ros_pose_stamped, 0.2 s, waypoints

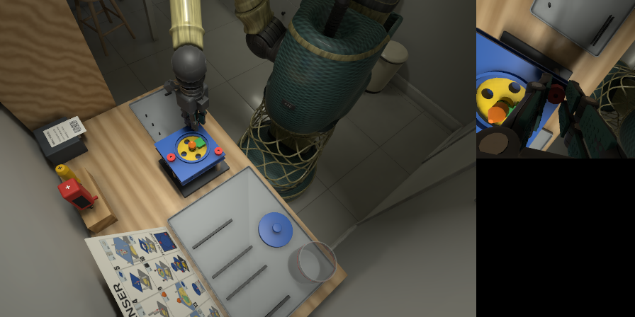R 549 -175 162, 0 1 -100, -100 1 0, 21. Camera 916 192 879, -42 -22 -88, -60 80 9
pose: {position: {x: 0.5494, y: -0.1752, z: 0.1618}, orientation: {x: -0.704, y: 0.710, z: 0.003, w: 0.002}}
gripper: {position: 0.0215}

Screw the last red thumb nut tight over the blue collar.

pose: {position: {x: 0.5495, y: -0.1744, z: 0.1631}, orientation: {x: -0.518, y: 0.855, z: 0.003, w: -0.006}}
gripper: {position: 0.0130}
